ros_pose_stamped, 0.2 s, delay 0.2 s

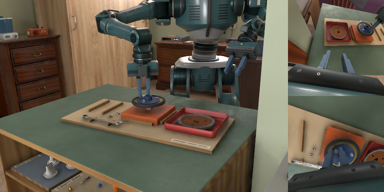R 503 -271 89, 0 1 -100, -11 99 1, 18. L 445 57 158, 55 -45 -70, -64 -77 -1, 36. Base. Camera 1516 -156 396, -95 -11 -30, -10 99 -4
right_pose: {position: {x: 0.5026, y: -0.2709, z: 0.0892}, orientation: {x: -0.053, y: 0.999, z: 0.005, w: 0.001}}
right_gripper: {position: 0.0182}
left_pose: {position: {x: 0.4447, y: 0.0573, z: 0.1580}, orientation: {x: 0.868, y: -0.312, z: 0.365, w: 0.128}}
left_gripper: {position: 0.0360}
base: {forward: 0.0000, left: 0.0000, turn_left: 0.000}

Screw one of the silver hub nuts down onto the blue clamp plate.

right_pose: {position: {x: 0.5026, y: -0.2709, z: 0.0892}, orientation: {x: -0.049, y: 0.999, z: 0.005, w: 0.001}}
right_gripper: {position: 0.0072}
left_pose: {position: {x: 0.4449, y: 0.0571, z: 0.1577}, orientation: {x: 0.868, y: -0.312, z: 0.365, w: 0.128}}
